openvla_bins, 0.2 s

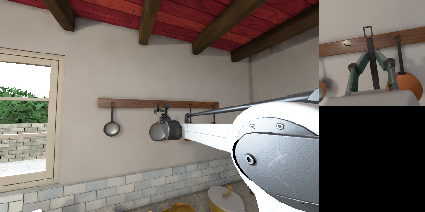R -9 27 833, -27 -38 89, 95 1 30, 17. Base. Head -15 -3. Camera 1749, 0 -100 5

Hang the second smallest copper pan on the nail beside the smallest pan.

100 128 130 128 128 128 1 128 128 128 128 128
